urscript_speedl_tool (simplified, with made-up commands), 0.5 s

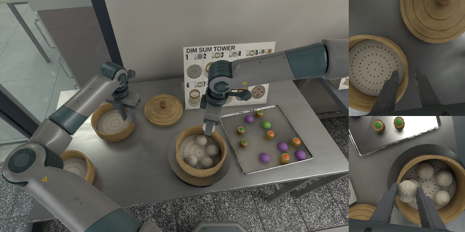R 125 634 392, 0 100 0, -27 0 -96, 40. L -205 705 481, 0 100 0, 95 0 -31, 34. Base. Camera 802, -1 82 57, 100 1 0

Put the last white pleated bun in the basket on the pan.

right: speedl(in_tool([-0.087, 0.089, 0.023, 0.00, 0.00, 0.29]), a=5)
right: rq_move(178)
left: speedl(in_tool([0.000, -0.001, 0.000, 0.00, 0.00, 0.00]), a=5)
left: rq_move(186)
set_base([0.000, 0.000, 0.000])
